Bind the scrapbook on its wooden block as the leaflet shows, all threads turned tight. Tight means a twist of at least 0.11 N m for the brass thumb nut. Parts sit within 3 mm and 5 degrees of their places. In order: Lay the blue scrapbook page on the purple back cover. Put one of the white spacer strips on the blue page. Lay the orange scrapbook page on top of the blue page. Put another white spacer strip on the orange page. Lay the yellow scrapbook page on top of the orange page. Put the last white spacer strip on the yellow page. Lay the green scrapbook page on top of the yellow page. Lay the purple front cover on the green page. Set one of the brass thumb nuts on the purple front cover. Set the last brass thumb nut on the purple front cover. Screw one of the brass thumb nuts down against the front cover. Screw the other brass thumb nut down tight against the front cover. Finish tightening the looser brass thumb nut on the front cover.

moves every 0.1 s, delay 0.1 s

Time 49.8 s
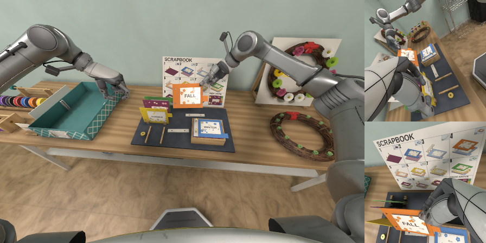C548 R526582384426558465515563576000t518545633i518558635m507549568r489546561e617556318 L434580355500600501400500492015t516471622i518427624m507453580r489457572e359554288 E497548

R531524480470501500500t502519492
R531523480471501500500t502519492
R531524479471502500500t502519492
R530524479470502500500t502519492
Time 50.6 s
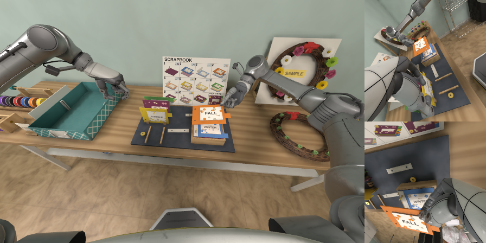C548 R551600367423516439516599505000t518545633i518558635m507549568r489546561e618567315 L434580355500600501400500492015t516471622i518427624m507453580r489457572e359554288 E497548

R502520497t502519492
R500511498t502519492
Rt502519492
Rt503519492
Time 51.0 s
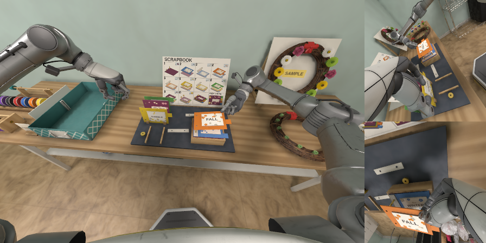C548 R552609365423512438516599499000t518545633i518558635m507549568r489546561e617572314 L434580355500600500400500492015t516471622i518427624m507453580r489457572e359554288 E497548

R500499499t503519492
Rt503519492
Rt503519492
Rt503519492
hold
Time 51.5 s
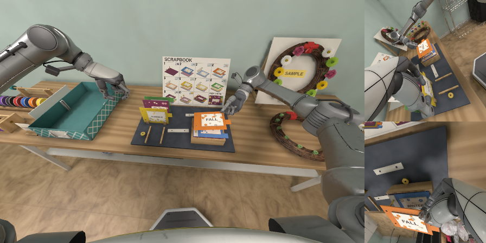C548 R552609365423512438516599499000t518545633i518558635m507549568r489546561e617572314 L434580355500600500400500492015t516471622i518427624m507453580r489457572e359554288 E497548

hold
R499499499
hold
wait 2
R501504498501500503500
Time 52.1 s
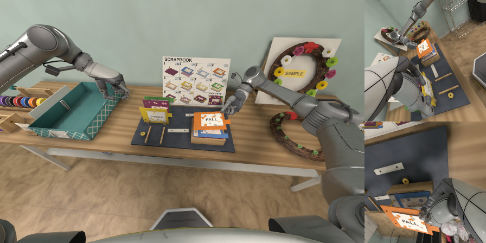C548 R552609365423512438516599499000t518545633i518558635m507549568r489546561e617572314 L434580355500600500400500492015t516471622i518427624m507453580r489457572e359554288 E497548

R502510497502500505500
R502513498502500505500
R501512498501500504500
R500509498 L500499499
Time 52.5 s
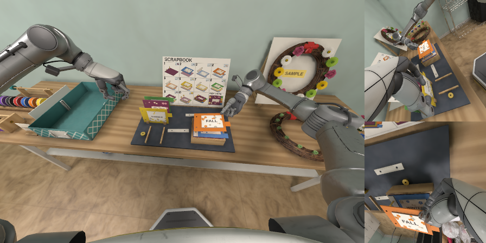C548 R553613365422509438511599501000t518545633i518558635m507549568r489546561e618575313 L434580355500600500400500492015t516471622i518427624m507453580r489457572e359554289 E497548

R499507498500500499500
R499506499
R500505499500500498500
R500503499
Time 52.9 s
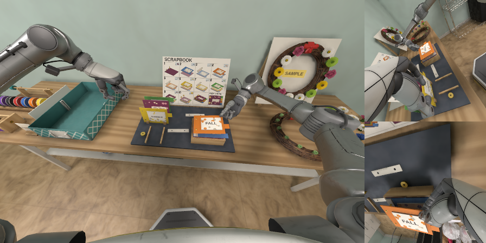C548 R552616365422509438510599501000t518545633i518558635m507549568r489546561e617577313 L434580355500600500400500492015t516471622i518427624m507453580r489457572e359554289 E497548

hold
hold
hold
R500499499500500497500t502509496i502490496
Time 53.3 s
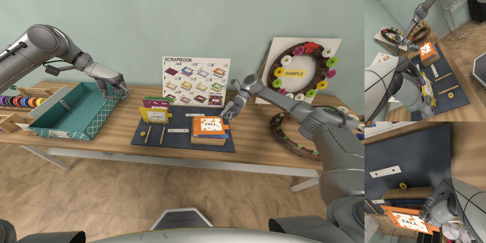C548 R552617365422510438512599501000t518545633i518558635m507549568r489546561e617577313 L434580355500600500400500492015t516471622i518427624m507453580r489457572e359554289 E497548

R500500499500500494500t500501500i500499500
R499499498500500494500t500499500i500501500
R499497498500499496500
R499495499t500500499i500501499
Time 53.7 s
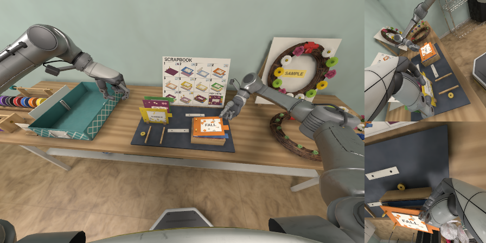C548 R552618365423515438518598501000t517544634i518560636m507549568r489546561e617575314 L434580355500600500400500492015t516471622i518427624m507453580r489457572e359554289 E497548

R500495500t500499500
R504497503t499495500i499505500m500500501
R509498506t499493500i499506500m500500502r500498505 L502500499500499500500
R512496508t499494500m500499508r500497507 L512504503500494500500
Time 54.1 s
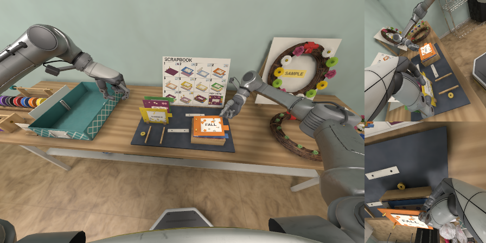C548 R553617365424516437519598501000t517542634i518562635m507549568r489546561e616574315 L434580355500600500400500492015t516471622i518427624m507453580r489457572e359554289 E497548

R512492507m500499505r500497507 L525509509500488500500
R512479504m499499507r500499506 L541516516500480500500
R513466499502501500500t500499501i500499501m499500506 L554521520500474500500
R520459492510501503500 L560523521501472500500
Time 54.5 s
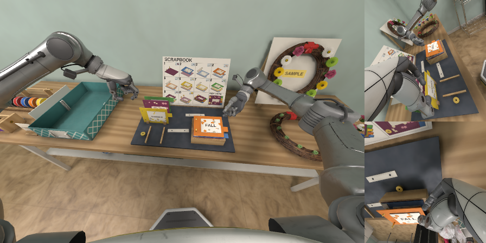C548 R558612369424516437519598501005t516536634i517567635m507547574r489543569e616571316 L444584359500600500403500475015t516471622i518427624m507453580r489457572e363557293 E497548

R527459487518501505500i500499500 L561523521502471500500
R532462484522502507500m500500501 L562523521502471499500
R534465483524502507500 L562524522502470499500
R533468483525502507500 L560525523502470500500
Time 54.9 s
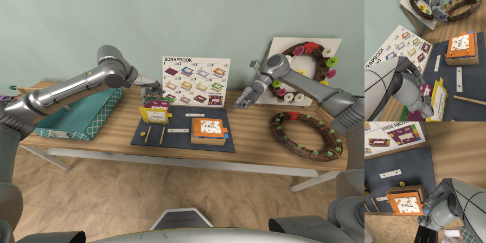C548 R568596365421525444514596523005t516535635i517566635m506547580r489543571e631562303 L470595369500600499422499437015t516471622i518427624m507453580r489457572e377566308 E497548

R530470484524502507500 L561524523502470500500
R523477488518501506500 L560524522502471500500
R515485492511501504500 L560525522502471500500
R506492496505501502500 L560525523501470500500
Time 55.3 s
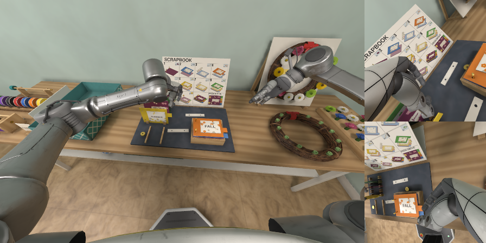C548 R581585359417535456507584554005t516535635i517566635m507547580r489543571e644556284 L495605379500600499456499410015t516471622i518427624m507453580r489457572e404576322 E497548

L556526522501472500500
L542531516502479500500
L524535508502487500500e538515497
L510533503502494500500e518513495
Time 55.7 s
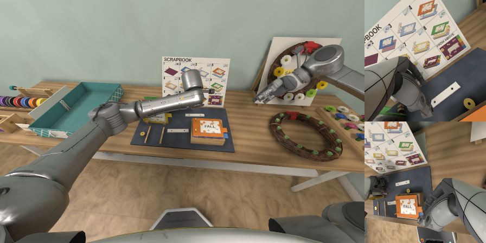C548 R582583358416536458506582557005t516535635i517566635m507547580r489543571e645554280 L518617388500600499492499400015t516471622i518427624m507453580r489457572e435583327 E497548

L501527500
L498516499
hold
hold
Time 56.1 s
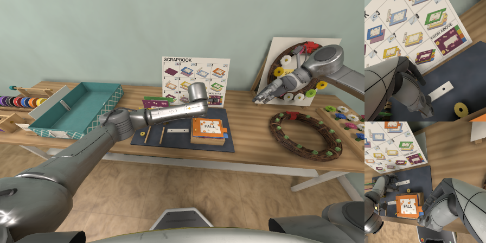C548 R582583358416536458506582557005t516535635i517566635m507547580r489543571e645555280 L521629389500600500498500400015t516471622i518427624m507453580r489457572e439588325 E497548

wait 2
L499499499
L498499499
R498499499
L498499499
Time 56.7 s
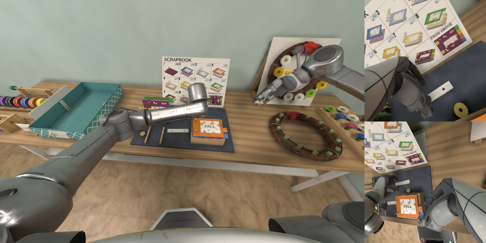C548 R582583358416535458506582557005t516535635i517566635m507547580r489543571e645555280 L521629389500600500498500400015t516471622i518427624m507453580r489457572e439588325 E497548

hold
hold
hold
L499484499t501496500i501504500
L499468498500501500500t501495500i501505500
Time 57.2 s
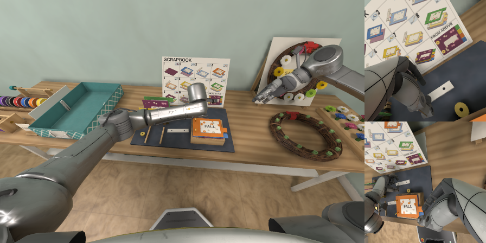C548 R582583358416535458506582557005t516535635i517566635m507547580r489543571e645555280 L520629389500600500498500400015t516471622i518427624m507453580r489457572e439588325 E497548

L499455494500506500500t501495500i501505500
L498453489500513500500t501495500i500505500e486475509
L497468483500521500500t500498499i500502499
L497488479500527500500t500495499i500505498m500500499r500499498
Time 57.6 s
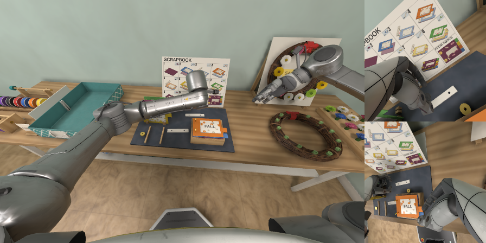C548 R582583358416535458506582557005t516535635i517566635m507547580r489543571e645555280 L520613387500600501488501401007t517466622i519433624m507453580r489457572e435580328 E497548

L497498478499530500500t500498500i500502500m500500501r500499500
L497499477499531500500t500498500i500502500m500499500
L497500477499531500500t500500501i500500501m500500501r500500501
L497500477499530499500
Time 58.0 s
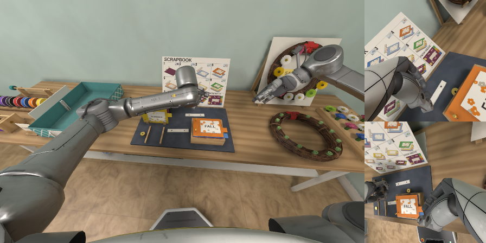C548 R582583358416535458506582557005t516535635i517566635m507547580r489543571e645555280 L520610378499600501448500414002t518463622i519436624m507453580r489456571e424578327 E497548

L497499477499530499500
L497499477499531499500
L498499477499531500500
L498500477499530500500
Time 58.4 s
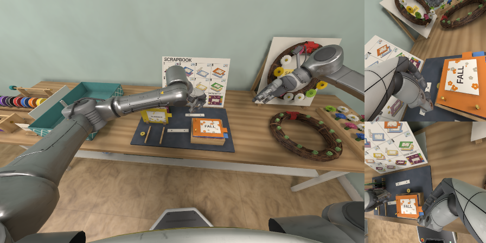C548 R582583358416535458506582557005t516535635i517566635m507547580r489543571e645555280 L519610368500600501416500446002t517463623i519436624m507453580r489456571e415576326 E497548

L498499477499530499500
L497500477499530499500
L497507479499528500500
L498515482499523500500
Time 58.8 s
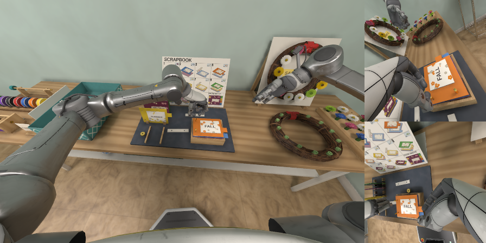C548 R582583358416535458506582557005t516535635i517566635m507547580r489543571e645555280 L518610359500600501401500487002t517463623i519436624m507453580r489456571e412572326 E497548

L499521489499514500500
L499523496
L499516499
hold
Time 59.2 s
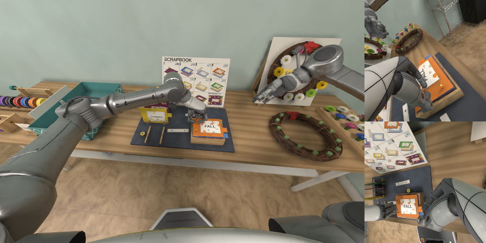C548 R582583358416535458506582557005t516535635i517566635m507547580r489543571e645555280 L518618354500600500400500510002t517463623i519436624m507453580r489456571e413576326 E497548

hold
hold
L499505499
L499510499
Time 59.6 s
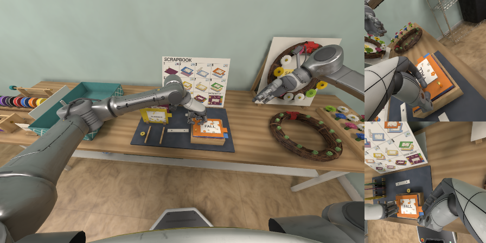C548 R582583358416535458506582557005t516535635i517566635m507547580r489543571e645555280 L518620354500600500400500509002t517463623i519436624m507453580r489456571e413577325 E497548

L499507498
hold
L499499499
hold
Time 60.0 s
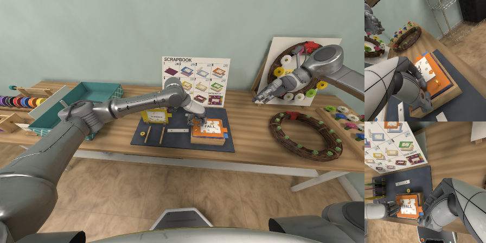C548 R582583358416535458506582557005t516535635i517566635m507547580r489543571e645555280 L518622354500600500400500509002t517463623i519436624m507453580r489456571e413578325 E497548

hold
L499500499
hold
L499500499
L499500499
L499501498
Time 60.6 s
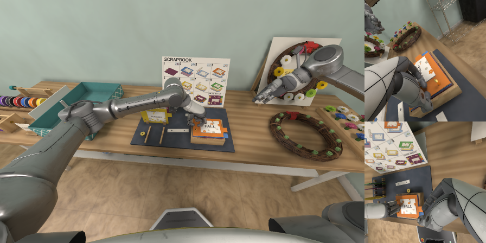C548 R582583358416535458506582557005t516535635i517566635m507547580r489543571e645555280 L518623354500600500400500509002t517463623i519436624m507453580r489456571e413578325 E497548

L498501498
L499500498
L500500498
L501501499
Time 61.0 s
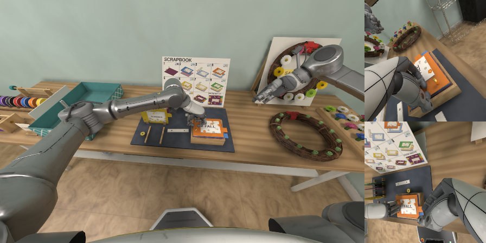C548 R582583358416535458506582557005t516535635i517566635m507547580r489543571e645555280 L518623354500600500400500509002t517463623i519436624m507453580r489456571e413579325 E497548

hold
L500501500
L499501501
L498501501i499499501
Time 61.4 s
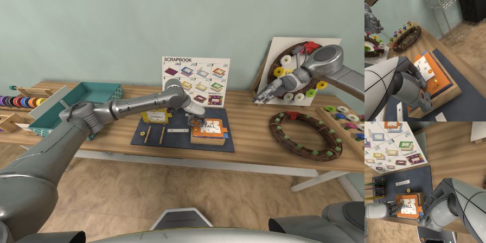C548 R582583358416535458506582557005t516535635i517566635m507547580r489543571e645555281 L518624354500600500400500509002t517463623i519437623m507453580r489456571e413579325 E497548

Li499498501
L497501500
L497501499
L497501498t500501500
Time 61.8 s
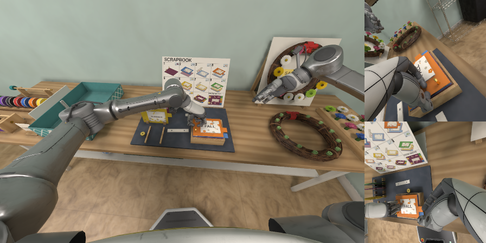C548 R582583359416535458506582557005t516535635i517566635m507547580r489543571e645555281 L518624355500600500400500509002t517463622i519436623m507453580r489456571e413579325 E497548

L498501497
L499501498
L500501499
hold
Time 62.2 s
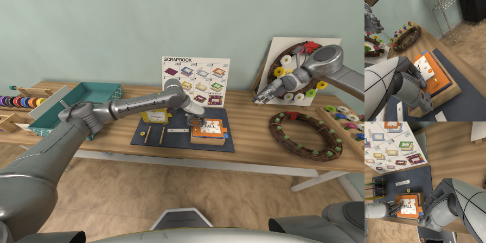C548 R582583358416535458506582557005t516535635i517566635m507547580r489543571e645555280 L518624354500600500400500509003t517463622i519436623m507453580r489456571e413579324 E497548

hold
hold
L499491499i499498502
L499482499
L499476499i499500500
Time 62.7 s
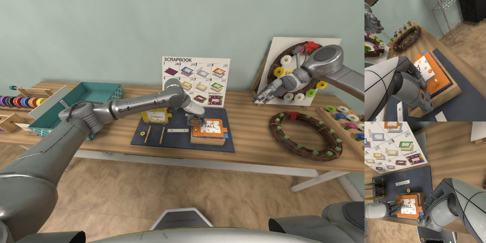C548 R582583358416535458506582557005t516535635i517566635m507547580r489543571e645555280 L518623354500600500400500509003t517463622i518435624m507453580r489456571e413578325 E497548

L499475498i500501499
L499476498
L499480499
L499488499
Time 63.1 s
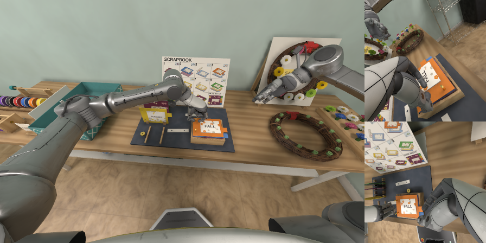C548 R582583358416535458506582557005t516535635i517566635m507547580r489543571e645555280 L518613354500600500400500509003t517463622i518435624m507453580r489456571e412573326 E497548

hold
hold
hold
L500495503501495499500t500503500i500497500
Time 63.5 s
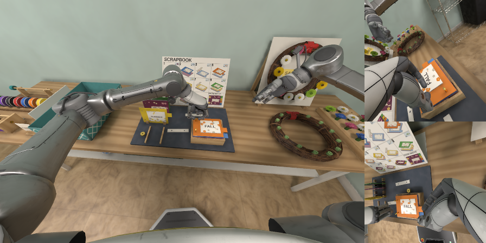C548 R582583358416535458506582557005t516535635i517566635m507547580r489543571e645555280 L518610354500600500400500509003t517463622i518435624m507453580r489456571e412571327 E497548

L500493508501489499500t499506500i499494500
L500496513500481500500t499507500i499493500
L501501516500475500500
L501504518500473500500
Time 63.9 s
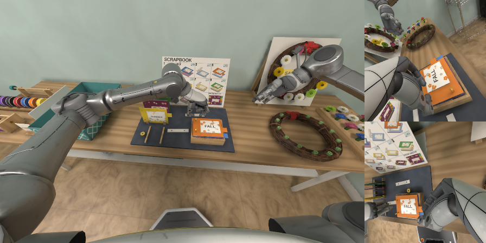C548 R582583358416535458506582557005t516535635i517566635m507547580r489543571e645555280 L518609359500600500401500488012t516469622i518429624m507453580r489456571e412571327 E497548

L501505519501472500500
L500505520501471500500
L500504519501471500500
L501504519501472500500
